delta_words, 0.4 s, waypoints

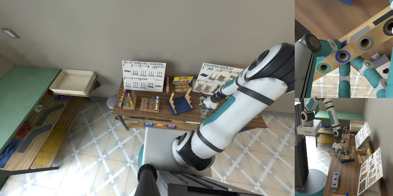R 482 774 361, 0 100 1, 98 0 -21, 19, tips 0 -20 147, 89 -29 145, 9 14 145, -8 14 145, -97 -31 142. Base. Camera 903, 0 86 51, 100 0 0

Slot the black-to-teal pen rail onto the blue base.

R left 47 up 3 away 3 ccw 41 close 15t500524484i500500500m499481490r499482491l497499498
